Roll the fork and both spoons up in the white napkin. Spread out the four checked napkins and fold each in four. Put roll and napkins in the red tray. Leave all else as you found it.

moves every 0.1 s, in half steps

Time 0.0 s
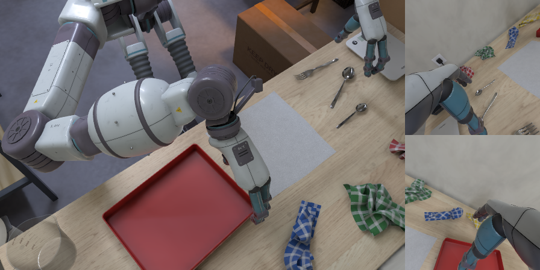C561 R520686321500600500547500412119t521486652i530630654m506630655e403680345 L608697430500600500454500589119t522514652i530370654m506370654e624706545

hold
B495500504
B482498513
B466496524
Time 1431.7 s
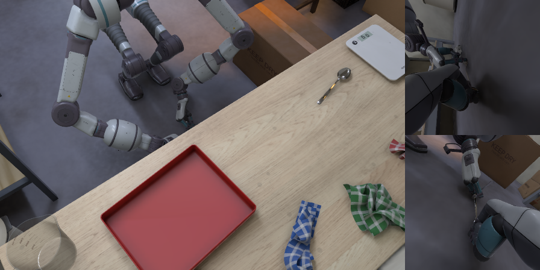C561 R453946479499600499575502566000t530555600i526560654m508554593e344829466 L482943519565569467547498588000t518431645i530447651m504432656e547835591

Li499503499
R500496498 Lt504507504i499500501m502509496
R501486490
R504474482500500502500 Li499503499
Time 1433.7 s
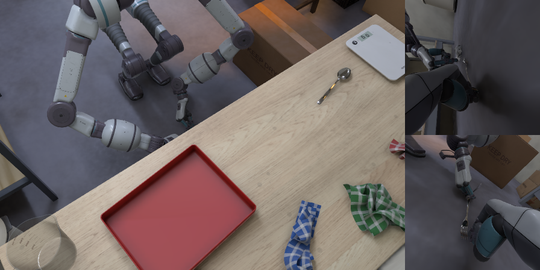C561 R454936473497600498575503566000t530555600i526560654m508554593e343824462 L482943519565569467547498588000t518432645i531444652m504433656e547835591

Li499501498
Li499501498
Li498505498
Li499502498
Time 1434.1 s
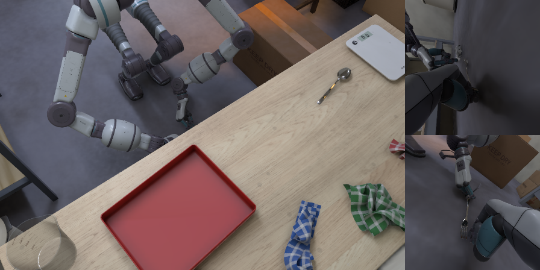C561 R454936473497600498575503566000t530555600i526560654m508554593e343824462 L482943519565569467547498588000t518432645i530444652m504433656e547835591

Li499501498
Li499501498
Li499502498
Li499502498
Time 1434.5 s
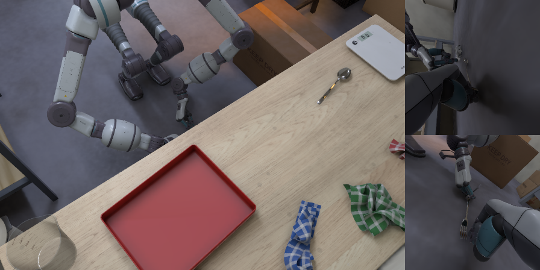C561 R454936473497600498575503566000t530555600i526560654m508554593e343824462 L482943519565569467547498588000t518432645i530444653m503432656e547835591

Li499502498
Li499502498
Li499502498
Li499502498
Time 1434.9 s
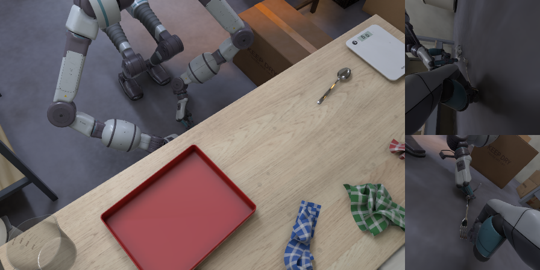C561 R454936473497600498575503566000t530555600i526560654m508554593e343824462 L482943519565569467547498588000t518432645i530444653m503432656e547835591

Li499502498
Li499502498
Li499502498
Li500502498
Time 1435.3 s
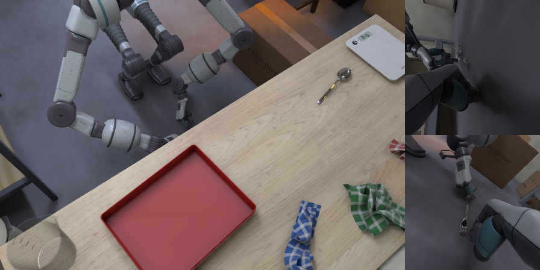C561 R454936473497600498575503566000t530555600i526560654m508554593e343824462 L482943519565569467547498588000t518432645i530444653m503432656e547835591

Li500502498
Li499502498
Li499502498
Li499502498
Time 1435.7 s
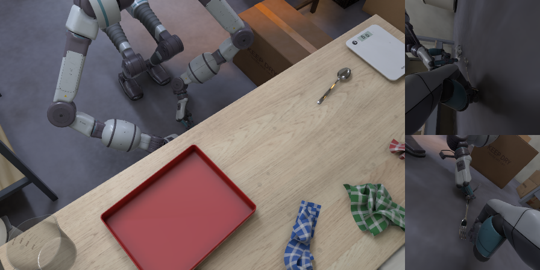C561 R454936473497600498575503566000t530555600i526560654m508554593e343824462 L482943519565569467547498588000t518432645i530444653m503433656e547835591

R503508510500494500500 Li499502498
R508520525500484500500 Li499502498
R511528533500478500500 Li499502498
R511528535500478500500 Li499502498
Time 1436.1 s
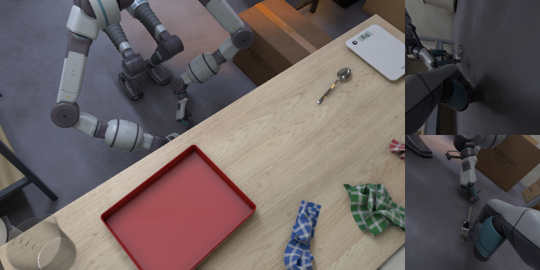C561 R456939477498600497569503573000t530555600i526560654m508554593e346827462 L482943519565569467547498588000t518432645i530444653m503433656e547835591

R508520525500484500500e526510498 Lt505503502i499503497
R505508513500492500500 Lt505500501i499505496m503510495
Lt506497500i499506496m503511494
R498500502 Lm503512494
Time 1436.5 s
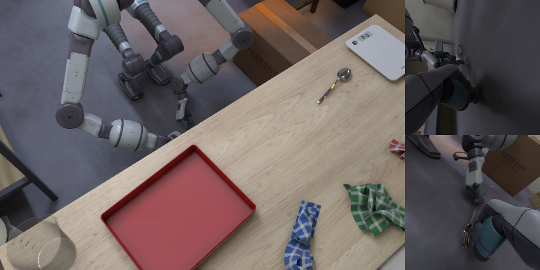C561 R457942480498600497563503578000t530555600i526560654m508554593e350828462 L482943519565569467547498588000t518431645i529448649m503432656e547835591

Li499506498
Lt506497499
Lt506496499i500508497
Lt507495498i501505497m504513493
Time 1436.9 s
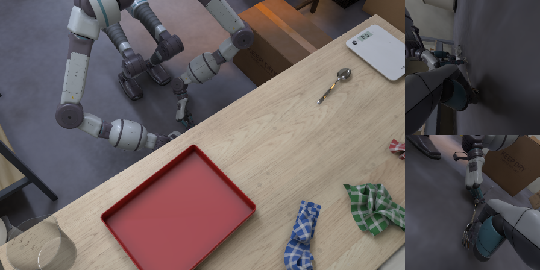C561 R457942481498600497563503577000t530555600i526560654m508554593e350828462 L482943519565569467547498588000t516432645i528448650m502432657e547835591

R500502500 Lt507494498
R500506500 Lt507494498i500506496
R500508500 Lt507494498m504513493
R500510500 Lt506497499i500506498m504512494
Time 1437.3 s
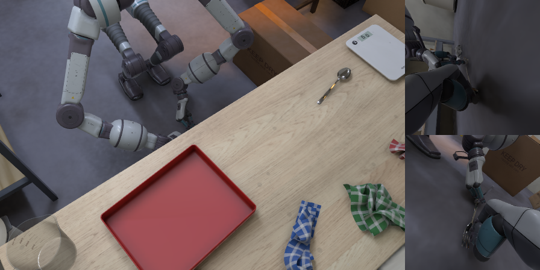C561 R457943481498600497563503577000t530555600i526560654m508554593e350828462 L482943519565569467547498588000t517431645i528449649m503432656e547835591

R500510500 Lt506503502i501499500m503510495
R500512500 Lt505506504i500497501m503509496
R502510500 Li499500501
R502510500
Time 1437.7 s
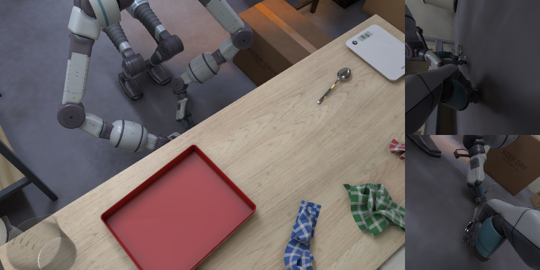C561 R457945481498600497563503577000t530554600i526559654m508554593e351829463 L482943519565569467547498588000t518431645i530447651m504432657e547835591

R500500500 Li499499500
Lt504509504i499499499m502507496
Lt504508504i499499499m502508496
Lt505505503i499501500m503509495
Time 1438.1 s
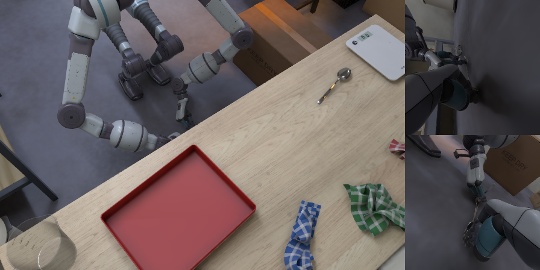C561 R457945481498600497563503577000t530554600i526560654m508554593e351829463 L482943519565569467547498588000t518431645i530447650m503432657e547835591

Li500498501
hold
hold
R500502500 Li499502500
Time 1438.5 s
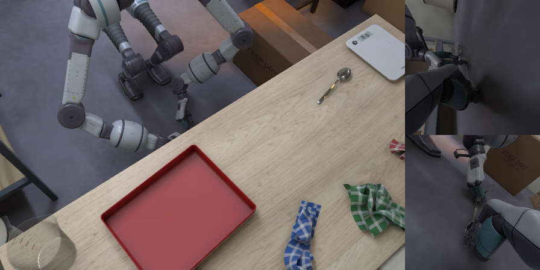C561 R457945481498600497563503577000t530554600i526560654m508554593e351829463 L482943519565569467547498588000t518431645i530447650m504432656e547835591

R500504500
R500506500
Ri499501500 Lt504506503i499500499
hold
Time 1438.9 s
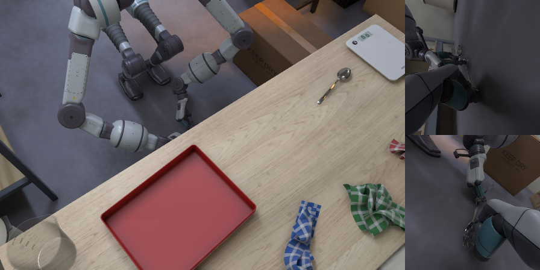C561 R457945481498600497563503577000t530554600i526559653m508554593e351829463 L482943519565569467547498588000t518432646i530446652m504432656e547835591

R498506500 Lt505505503
Li500501500
Ri499502501 Li500502500
hold
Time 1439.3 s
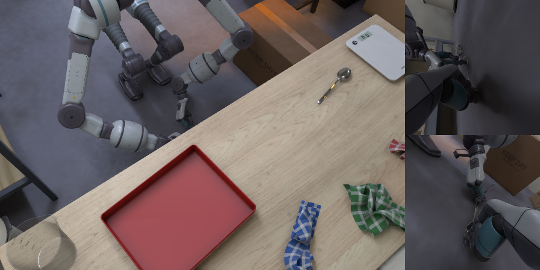C561 R457945481498600497563503577000t530554600i526559653m508554593e351829463 L482943519565569467547498588000t518432646i530447651m504432656e547835591

Li499499500
hold
Ri500501500
Ri499502501
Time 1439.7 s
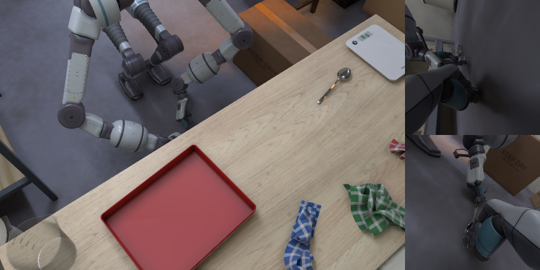C561 R457945481498600497563503577000t530555600i526559653m508554593e351829463 L482943519565569467547498588000t518431646i530447651m504432656e547835591

hold
R498508500i499503501
R498510500i499502501
R498512500
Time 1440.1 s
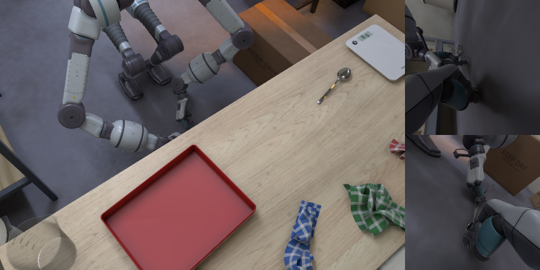C561 R457945481498600497563503577000t530555600i526559653m508554593e351830463 L482943519565569467547498588000t518431646i530447651m504432656e547835591

hold
R496514500 Li499501500
Li499503500
hold
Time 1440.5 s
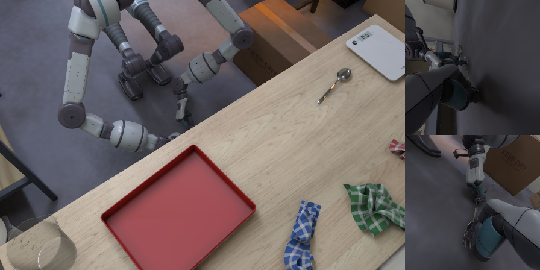C561 R457945481498600498563503577000t530554600i526558653m508554593e351830464 L482943519565569467547498588000t518432646i530446652m504432656e547835591

Ri499504501 Li499500499
hold
hold
R498512500i499505501
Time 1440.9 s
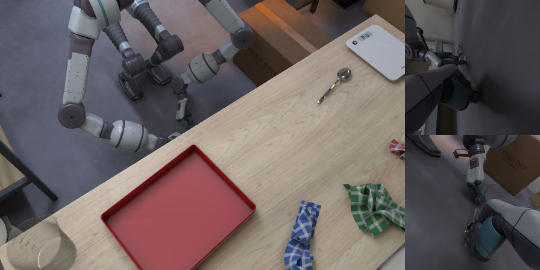C561 R457945481498600498563503577000t530554600i526558653m508554593e351830464 L482943519565569467547498588000t518432646i530447650m504432656e547835591

Li500502500
Ri499506502
R498514500
R496516500
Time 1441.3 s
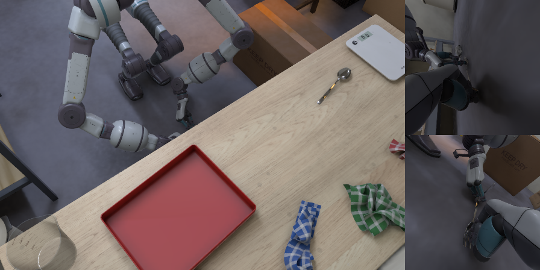C561 R457945481498600498563503577000t530554600i526558653m508554593e351830463 L482943519565569467547498588000t518432646i530446651m504432656e547835591

R496518500 Li499501500
R496520500 Li499499500
Ri498507502 Lt504506503i499500499
Lt504507503i499500498m502508496
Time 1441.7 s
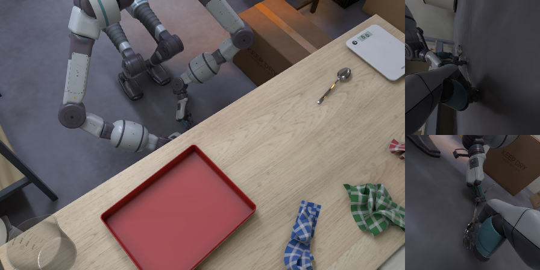C561 R457945481498600498563503577000t530554600i526558653m508554593e351830464 L482943519565569467547498588000t518433646i530443653m504432656e547835591

Lt505501501i499504497m502509495
Ri498508502 Lt505498500i499504497m502510495
Ri498508502 Lt506495498i499504498m503512494
Ri498509503 Lt505499500i499502499m503511495
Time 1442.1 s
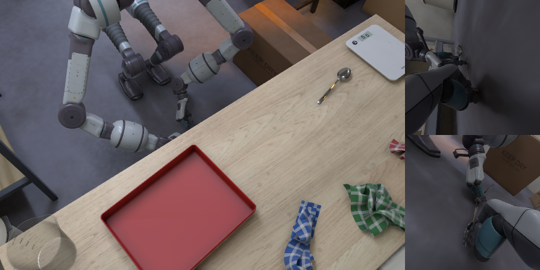C561 R457945480498600498563503577000t530554600i526558653m508554593e351830464 L482943519565569467547498588000t518431646i530447650m503432656e547835591

Li499506498
Lt505505503i499500501m503509496
Ri498507502 Li500499500
R494522499 Lt505503502m503509495
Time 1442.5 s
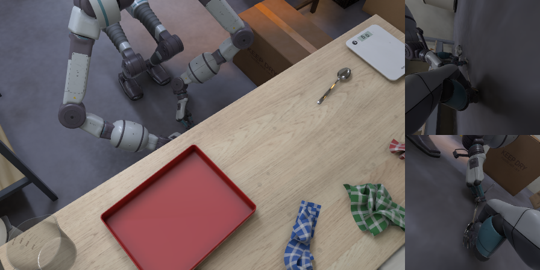C561 R457945481498600498563503577000t530555600i526558653m508554593e351830464 L482943519565569467547498588000t518433646i530446651m504432656e547835591

R494524499 Lt505499500i499502498m503510495
Lt505497499i499504498m503512494
R492526497 Li499503498
Lt504504503i500499501m502509496
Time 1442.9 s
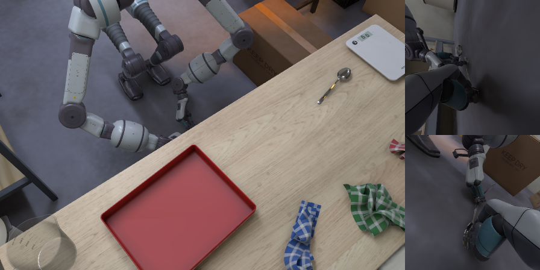C561 R458945481498600498563503577000t530555600i526557652m508554593e352830464 L482943519565569467547498588000t518432646i530447650m504432656e547835591

Lt504505503
hold
Lt504509504i499497501m503508496
Lt504508503i499500500
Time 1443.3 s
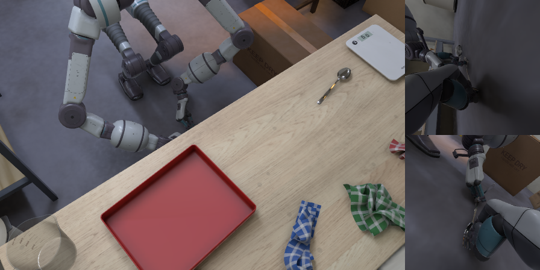C561 R458945481498600498563503577000t530555600i526557652m508554593e352830464 L482943519565569467547498588000t518432646i530446651m504432656e547835591

Ri498509503 Lt505499499i499504498m503511494
Lt505496498i499504497m503512494
Lt506493497i499506497m503513494
Ri498510503 Lt506490495i499507496m503514493
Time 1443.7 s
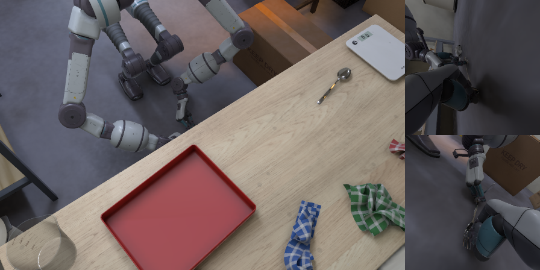C561 R458945481498600498563503577000t530555600i526557653m508554593e352830464 L482943519565569467547498588000t518433646i530448650m504432656e547835591

Ri498511503 Lt506487493i499509495m503515492
R492528499i498512503 Lt506492497i499505497m502513494
R492530499i497513503 Lt504499501i501500499m502510495
R492532497i497515504 Lt503506505i501495501m502508497
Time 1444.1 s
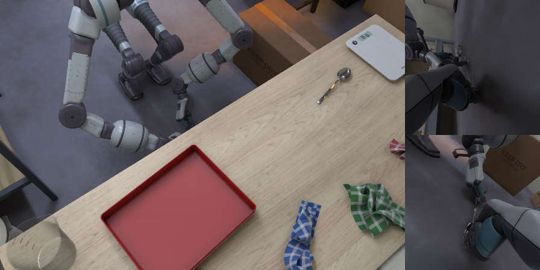C561 R458945481498600498563503577000t530555600i526558652m508554593e352830464 L482943519565569467547498588000t518432646i529448649m503432656e547835591

Ri497516504 Lt503514507i502495502m502506498
R490532497i498509503 Lt501518508i501492502m502505498
Ri497513504 Li502494502
Ri499504503 Lt500517506
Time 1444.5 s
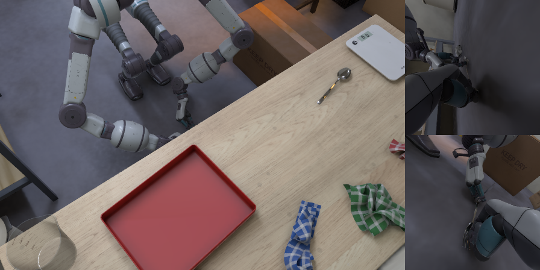C561 R458945481498600498563503577000t530555600i526558651m508554593e352830464 L482943519565569467547498588000t518431648i531446649m503431657e547835591

Ri499503503 Li503495503m501506498
Ri499503502 Lt499517505i503495503
Ri499503501 Lt498517505i503495503
Ri499504501 Lt497516505i503495503
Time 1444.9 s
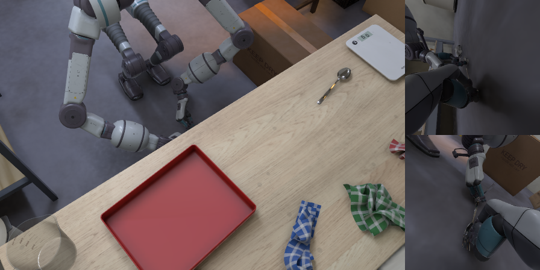C561 R458945481498600498563503577000t530555600i527554651m508554593e352830464 L482943519565569467547498588000t519433648i533445650m503432657e547835591

Li503495503
Lt496515504i503495502
Ri499505502 Li503496502
Lt495514504
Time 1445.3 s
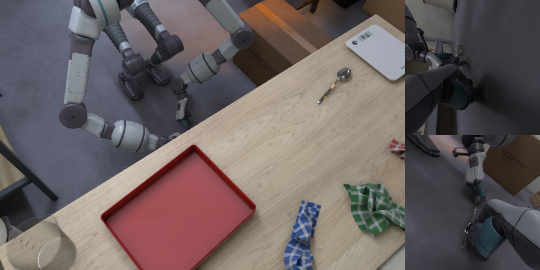C561 R458946481498600498563503577000t530555600i527552650m508554593e352830464 L482943519565569467547497588000t519435648i534444652m504433656e547835591

Ri499504502 Lt495513504i503496502
Ri499504502 Li502498501
Li500499501
Ri499504502 Lt499501500i498500501
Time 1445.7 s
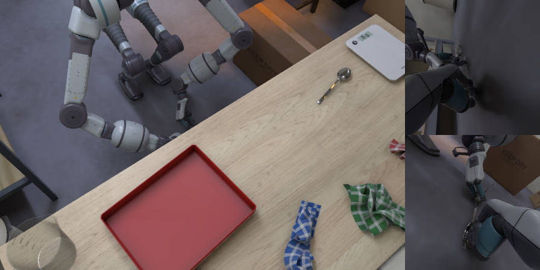C561 R458946481498600498563503577000t530555600i528550649m508554593e352831464 L482943519565569467547497588000t515447652i536442653m504433656e547835591

Lt500487495i497507497m501508496
Ri499504502 Lt502476488i495516492m501512494
Lt502477489
Lt501487494i501507497m502510496
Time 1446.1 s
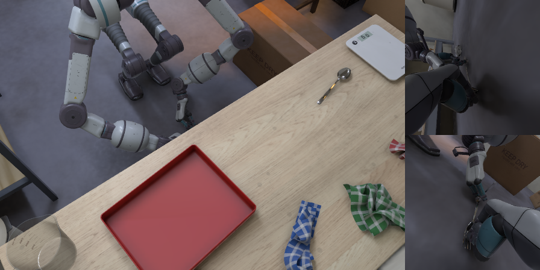C561 R458946481498600497563503577000t530555600i528548648m508554593e352831464 L481943519565568468547497588000t512442649i527447651m502433656e547835591

Lt503495498i505502499m503507497
Lt502502501i505497502m503504499
Lt500508502i501491504m502503500
hold
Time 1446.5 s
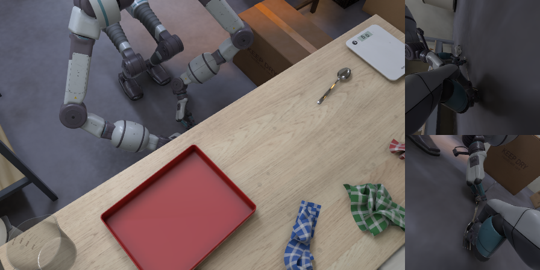C561 R458946481498600497563504577000t530555600i528548648m508554593e352831464 L482943519565568468547497588000t515445650i533444653m504433657e547835591

Li500497501
Lt500501500i499500499m500504498
Lt503486495i498509496m501508496
Ri498507503 Lt505474489i497516492m502512493
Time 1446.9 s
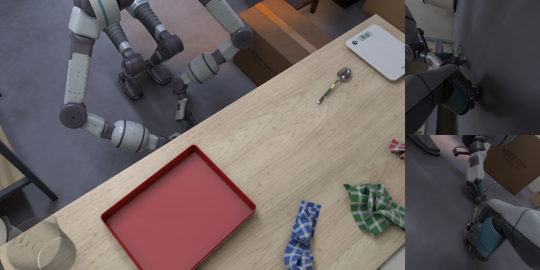C561 R458946481498600497563504577000t530555600i528548648m508554593e352831464 L481943519565568467547497588000t515447651i532443652m504434656e547835591

Lt506473487i497516492m502513493
Lt504483493i499510495m502510495
Lt505490497i504505498m502508497
Lt504497499i505500500m502505498
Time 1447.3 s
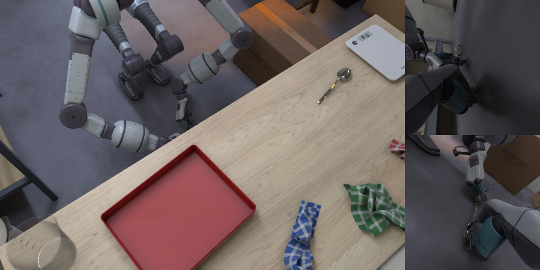C561 R458947481498600497563504577000t530555600i528548648m508554593e352831464 L482943519565568468547497588000t513444649i528446651m503433656e547835591

Lt503504501i505496502m501503499
Lt501507502i502494503m501502500
Ri499506503
hold
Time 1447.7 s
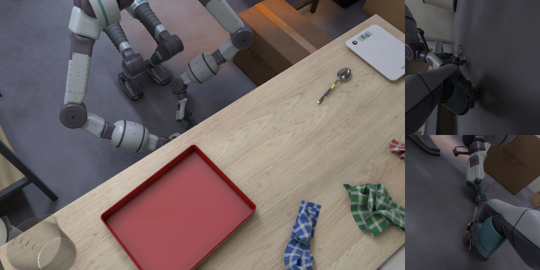C561 R458947481498600497563504577000t530555600i528548647m508554593e352831464 L482943519565568467547497588000t515448651i533441654m504433657e547835591

Lt502493498i499505498m501506497
Lt504480492i497513494m501511494
Ri499506504 Lt506471487i497518491m502514493
Lt505479490i496512494m502511494
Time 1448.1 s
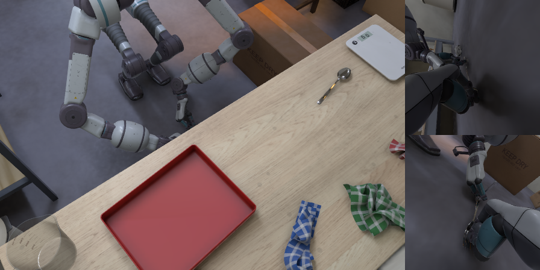C561 R458947481498600497563504577000t530555600i528547647m508554593e352831464 L481943519565568468547497588000t516440648i532448651m503434655e547835591

Lt503490496i499505498m502508496
Lt504497499i504502500m502507498
Ri498507503 Lt503504501i505497501m502504499
Lt500509503i501493503m501502500
